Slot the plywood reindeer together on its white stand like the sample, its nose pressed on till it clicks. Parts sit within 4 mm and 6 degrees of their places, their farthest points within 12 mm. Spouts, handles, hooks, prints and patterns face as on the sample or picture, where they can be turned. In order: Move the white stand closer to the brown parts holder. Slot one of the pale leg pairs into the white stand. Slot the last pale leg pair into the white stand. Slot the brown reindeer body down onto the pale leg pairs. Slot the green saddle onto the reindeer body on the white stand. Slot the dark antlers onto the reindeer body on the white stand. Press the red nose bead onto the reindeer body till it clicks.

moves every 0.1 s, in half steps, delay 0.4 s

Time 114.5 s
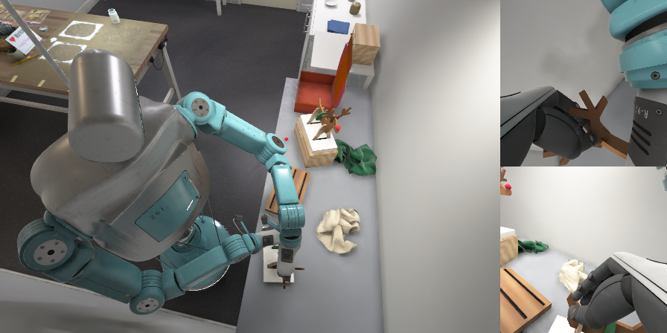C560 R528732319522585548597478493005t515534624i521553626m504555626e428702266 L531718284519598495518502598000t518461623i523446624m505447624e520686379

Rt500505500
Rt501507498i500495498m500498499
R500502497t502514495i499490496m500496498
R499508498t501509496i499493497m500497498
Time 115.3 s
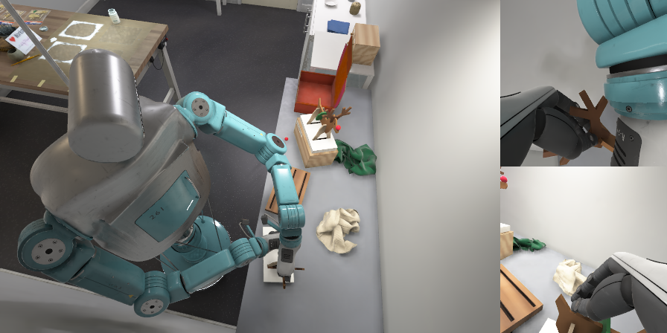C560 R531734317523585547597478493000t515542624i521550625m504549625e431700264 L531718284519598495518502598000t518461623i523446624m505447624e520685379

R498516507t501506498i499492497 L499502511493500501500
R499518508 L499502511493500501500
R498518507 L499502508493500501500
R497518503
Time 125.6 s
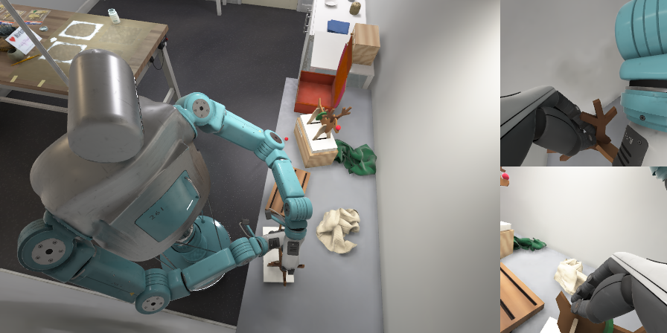C560 R532737319524585547597476493000t514540624i521548625m504548625e431700266 L531718287501599489507511599000t515459624i521448625m504453624e519687384

L500450500
L500466500
L502482499
hold
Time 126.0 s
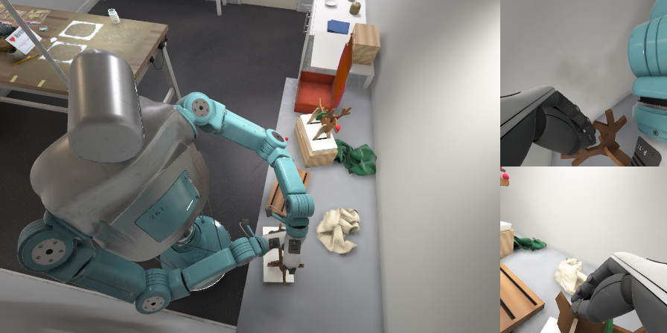C560 R532737319524585547597476493000t514540624i521548625m504548625e431700266 L531709287501599489507511599000t515458624i522447626m504451625e521684383

hold
hold
Lt500499500i500499500m500499500
Lt500511503i500489503m500489503
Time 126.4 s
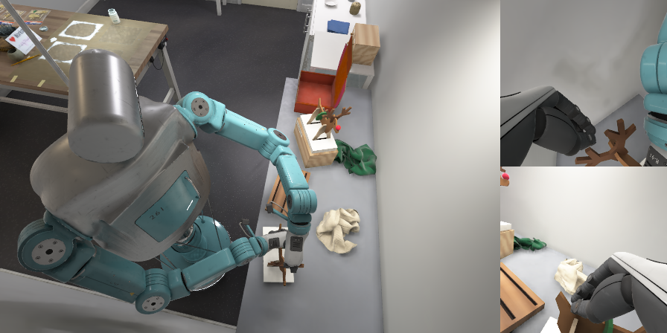C560 R532737319524585547597476493000t514540624i521548625m504548625e431700266 L531704287501599489507511599000t515458624i522447626m504451625e522682382

Lt499530504i502468504m500475505
Lt500540502i502453499m501457503
Lt501535499m502459499
Lt501527496
Lt500517496i500491497m501486497
Lm501491497
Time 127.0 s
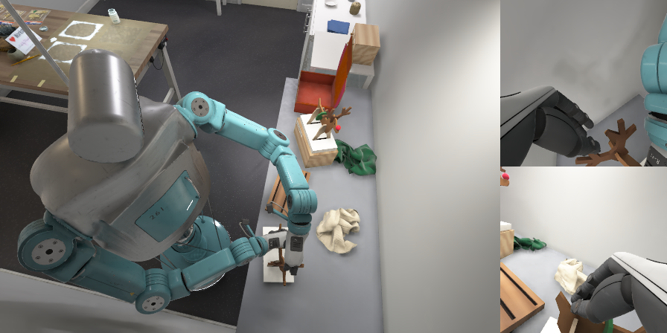C560 R532737319524585547597476493000t514540624i521548625m504548625e431700266 L531704287501599489507511599047t515484628i523417629m504426630e522682382

Rt501507498i500495499 Lt500501500i500499500m500496499
L506498513t500492501i500504500m500504499
Ri499494498 L514496535t500488501i500510500m500511500
L526492562497496503500t500488501i500511500m500511500
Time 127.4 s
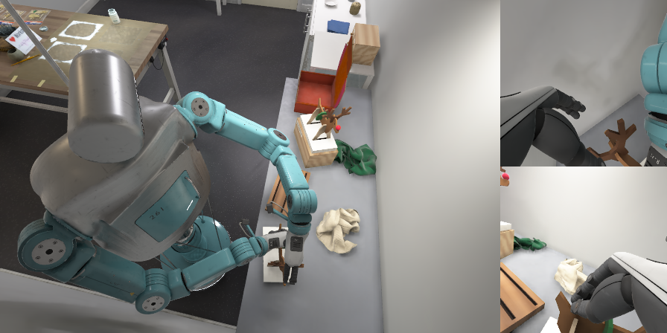C560 R532737319524585547597476493000t514540624i521548625m504548625e431700266 L531704287501599489507511599096t515510624i523398625m506397626e522682382

L535490583493492504500t500492500i500510500m500512500
L541490596488486505500i500510500m500512500
L543494602485482504500t500498498i500511500m500512500
L545502603484478506500t500493499i500510500m500512500
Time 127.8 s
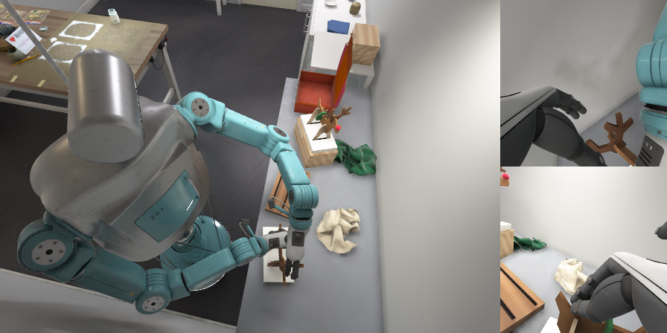C560 R532737319524585547597476493000t514539624i521547625m504547625e431700266 L534703294500599488506512599079t515500626i523407626m506405626e523681389

L543512602482478507500t500489500i500511500m500512500
L542522600484478508500t500489500i500505500m500506500
L541534599486478509500t500489500i500506500m500505500
L537542597489478509500t500501500i500503500m500502500
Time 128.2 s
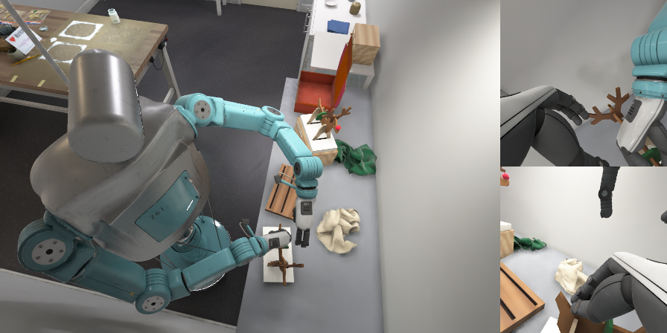C560 R532737319524585547597476493000t514539624i521548625m504547625e431700266 L543702315499597477493523597059t515494624i523420626m506419626e518679413

L531546597492478509500t500493499i500508499m500507499
L522548599494478508500t500498500i500501500m500501500
L511546600496478508500t500495500
L498544603499478508500t500494499i500501499m500502499
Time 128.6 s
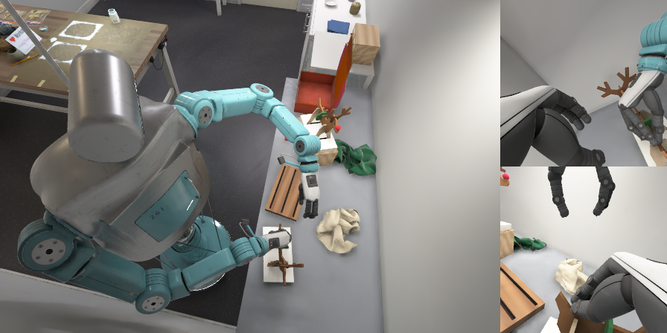C560 R532737319524585547597476493000t514539625i521548625m504547625e431700266 L551708336498594466476532591040t515482625i523428626m506427626e508671433

L491540604501480507500t500498500i500499500m500499500
L483536605504480507500
L478534605506480508500
L474534603511480507500
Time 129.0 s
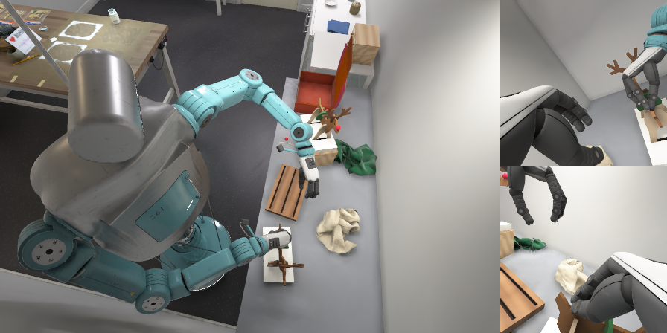C560 R532737319524585547597476493000t514539625i521548625m504547625e431700266 L554717357499593462459534585034t516478624i523430625m506429625e496668444

L472532601512480505500
L472530601515480503500e424510512
L475532601517480502500e422526500
L478534602520480502500e431530492
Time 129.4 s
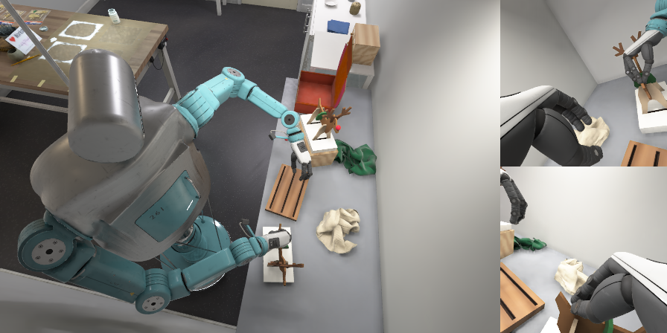C560 R532737319524585547597476493000t514539625i521548625m504547625e431700266 L550724380500594465445529579034t515478624i523429626m506429625e478671450

L482536601521480500500e440528488
L490536600523482499500e457516492
L497538599524482498500e468516490
L504540598526480497500e477520488
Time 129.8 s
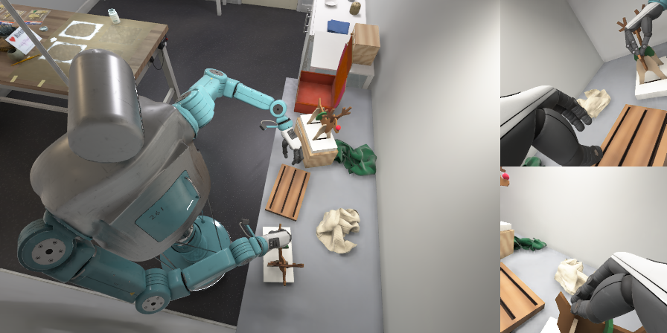C560 R532737319524585547597476493000t514539625i521548625m504547625e431700266 L545730402504597477434520572034t515478624i523429626m506428625e462676451

L511544595527480495500
L519546591528480493500
L525550589528480493500
L525554586523482494500
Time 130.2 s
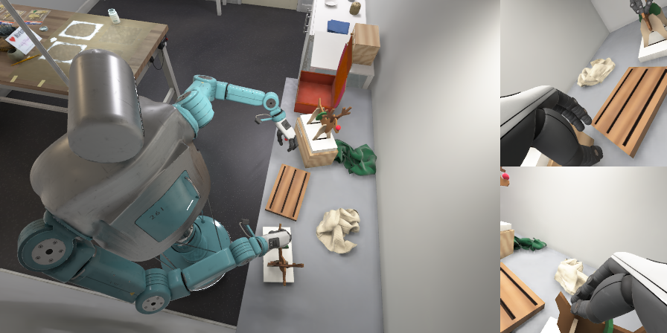C560 R532737319524585547597476493000t514539625i521547625m504547625e431700266 L544739424507600495424509564034t515478624i523429626m506428625e454680448

L524558579519488495500
L520558559513492497500
L511554532
L505538512
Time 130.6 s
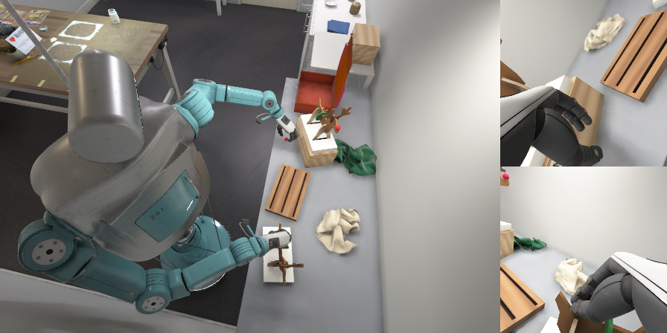C560 R532737319524585547597476493000t514539625i521547625m504547625e431701266 L548749445511598515416501554034t515478624i523429626m506428625e456682447

L501516504502500499500
hold
hold
hold
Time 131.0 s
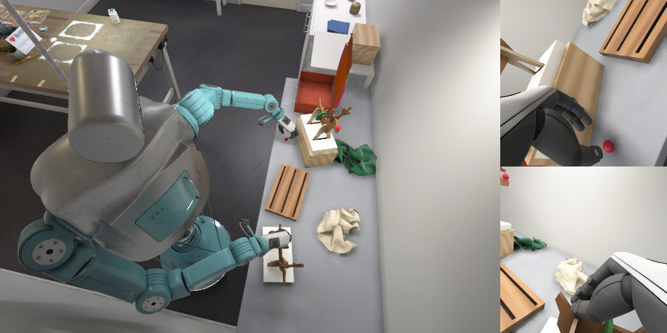C560 R532737319524585547597476493000t514539625i521547625m504547625e431701266 L551760453512597520414500551034t515478624i523429626m506428625e461687444

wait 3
L500498497
hold
L500500500
hold
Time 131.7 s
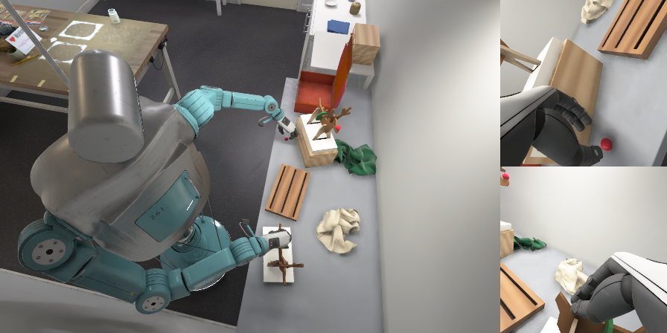C560 R532737319524585547597476493000t514539625i521547625m504547625e431701266 L551760454512597521414500551034t515478624i523429626m506428625e461687444

L500506503
L502528509
L504550515t500497500i500503500m500503500
L507552515m500502500
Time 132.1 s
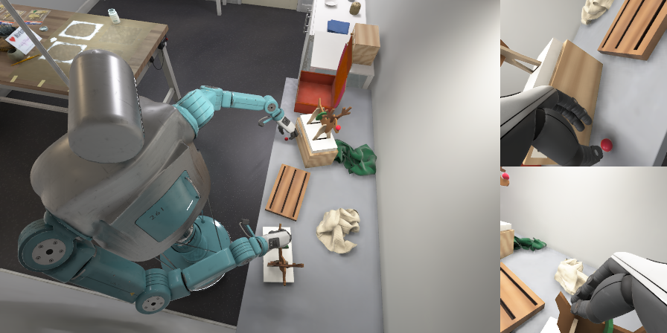C560 R532737319524585547597476493000t514539625i521547625m504547625e431701266 L551760453512597521414500551034t515478624i523429626m506428625e461687444

L506542510t500493499i500504499m500504499
L502524506t500499500i500501500m500501500
hold
hold
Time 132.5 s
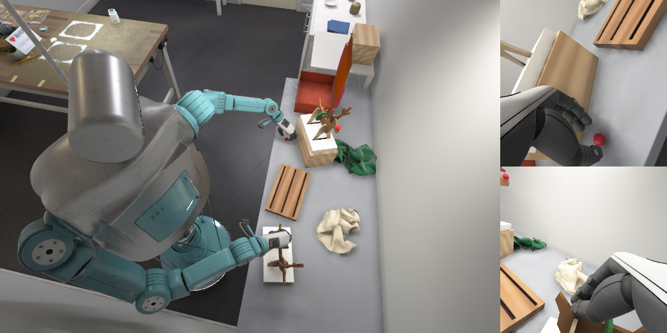C560 R532737319524585547597476493000t514539625i521547625m504547625e431701266 L552769456512597521414500551030t516476624i523431626m506430625e466691440

Lt500498500i500503500m500503500
Lt500496500i500506500m500505500
Lm500505500
Lt500496500i500506500m500505500
Lt500496500i500506500m500505500
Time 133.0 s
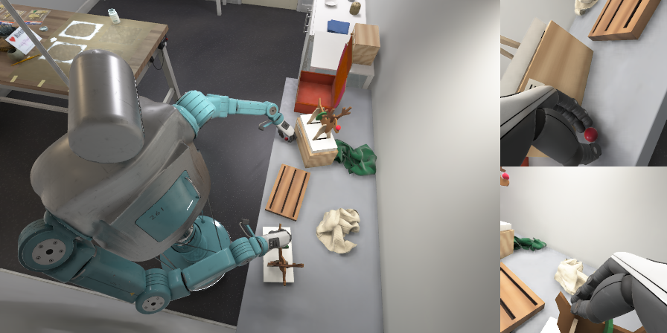C560 R532737319524585547597476493000t514539625i521547625m504547625e431701266 L552772457512597521414500551028t515474624i523432626m506431625e468692439

Li500506500m500505500
Lt500501500i500501499m500505500
Li500500499m500505500
Lm500505500
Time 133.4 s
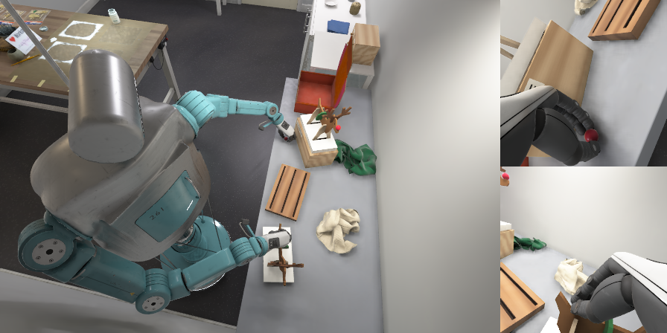C560 R532737319524585547597476493000t514539625i521547625m504547625e431701266 L552772457512597521414500551017t516470624i524439626m506438625e468692439

Lt500496499i500502499m500500499
Lt500491498i499504499m500501498
Lt500488497i499505499m500502498
Lt500492498
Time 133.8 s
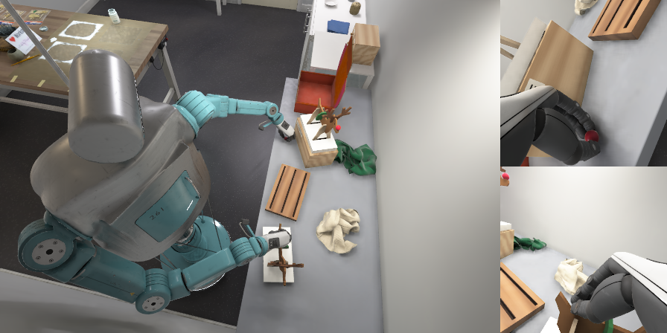C560 R532737319524585547597476493000t514539625i521547625m504547625e431701266 L552771457512597521414500551015t515471625i524440625m506443626e468692439

hold
hold
Lt501495499i500503499m500502499
Lt500499500i500501500m500501500
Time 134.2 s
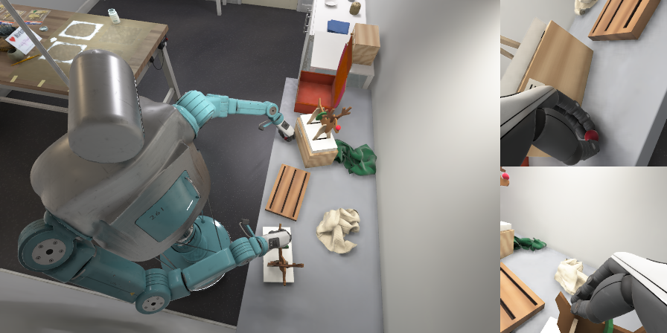C560 R532737319524585547597476493000t514539625i521547625m504547625e431701266 L552771457512597521414500551012t515469624i524441625m506443625e468692439

Lt500501500i500499500m500499500
Lt500501500i500498500m500498500
Lt500502500i500498500m500498500
Lt500502500i500497500m500497500
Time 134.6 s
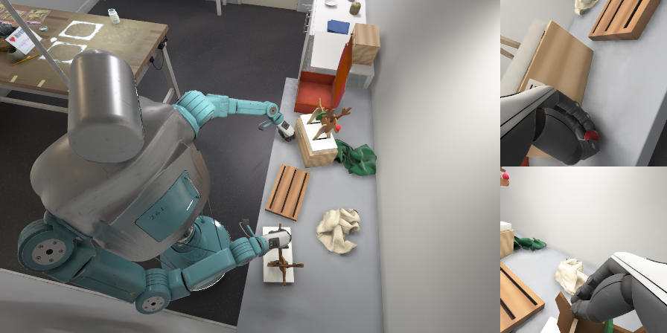C560 R532737319524585547597476493000t514539625i521547625m504547625e431701266 L552771457512597521414500551012t515469624i524441625m506443625e468692439

Lt500503500i500496500m500496500
Lt500501500i500495500m500494500
hold
hold
hold
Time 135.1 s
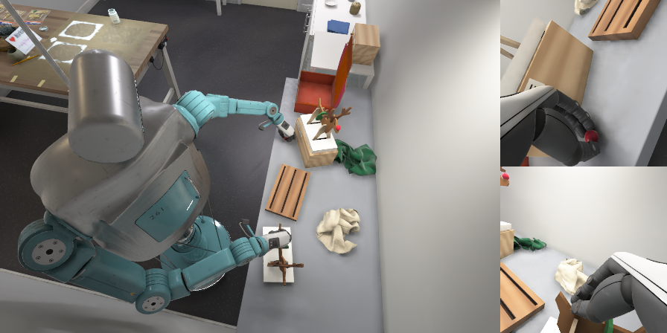C560 R532737319524585547597476493000t514539625i521547625m504547625e431701266 L552771457512597521414500551018t515472624i524438625m506440625e468692439

L501504502
L501506502t501495500i500504500m500503500
Lt501494500i500505500m500505500
Lt500494500i500505500m500505500
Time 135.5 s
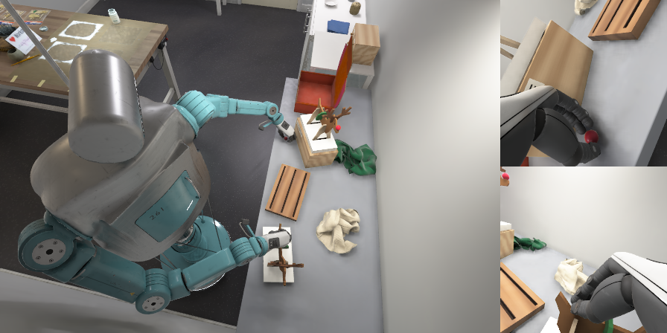C560 R532737319524585547597476493000t514539625i521547625m504547625e431701266 L552772457512597521414500551024t515473624i524434626m506434625e468692439

Lt500495500i500506500m500505500
Lt500501500i500502500m500505500
Lt500498499i499503499m500501499
Lt501493498i499504499m500501499
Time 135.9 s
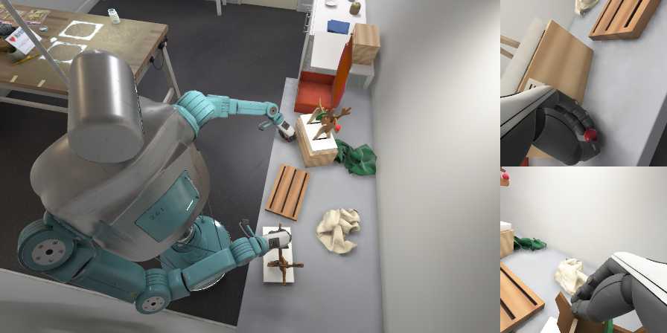C560 R532737319524585547597476493000t514539625i521547625m504547625e431700266 L552772457512597521414500551016t515469624i524437626m506438625e468692438

Lt501488497i499505498m500502498
Lt501488496i499506498m500504498
hold
Lt501489497i499507498m500505498
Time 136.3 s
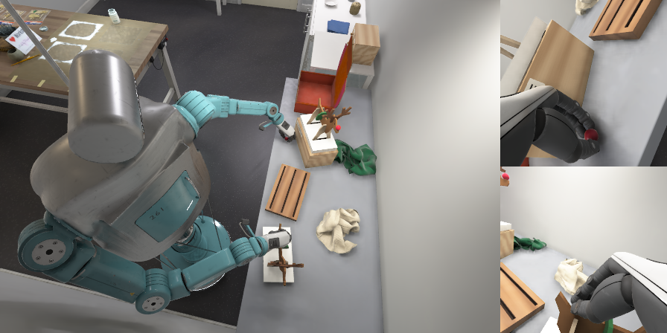C560 R532737319524585547597476493000t514539625i521547625m504547625e431701266 L552772457512597521414500551014t515468625i524439626m506440625e468692438

Lt501490497
hold
hold
L497482500
L496454498
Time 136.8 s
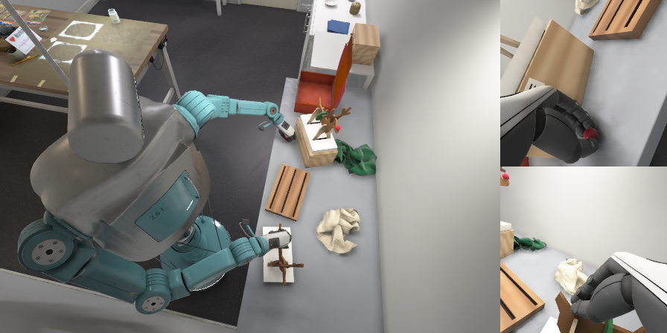C560 R532737319524585547597476493000t514539625i521547625m504547625e431701266 L552772457512597521414500551012t515466624i524439626m507440625e468692438

L496428483
L491416461503502500500
L486418439507502502500t501490498m499504499
L481426424508502504500t501489497
